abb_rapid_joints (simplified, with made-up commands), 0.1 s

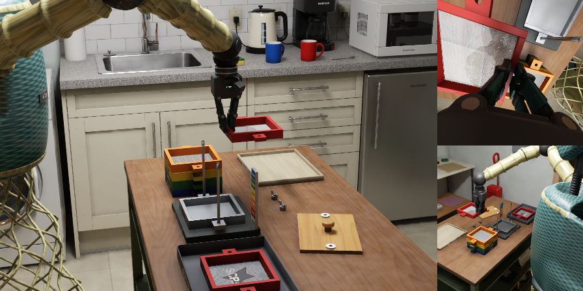R joints 118 14 57 99 115 63 -39, 710 77 215, 1 0 -100, -94 -33 0, 10. Torso joints 681. Base. Camera 900 -1758 771, -11 94 -32, 99 11 -2
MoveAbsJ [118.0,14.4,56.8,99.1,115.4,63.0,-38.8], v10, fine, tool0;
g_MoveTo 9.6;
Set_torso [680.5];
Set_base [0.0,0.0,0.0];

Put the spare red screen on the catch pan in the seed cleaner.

MoveAbsJ [121.2,20.6,55.9,105.4,115.1,63.9,-39.4], v400, fine, tool0;
g_MoveTo 0.0;
Set_torso [682.0];
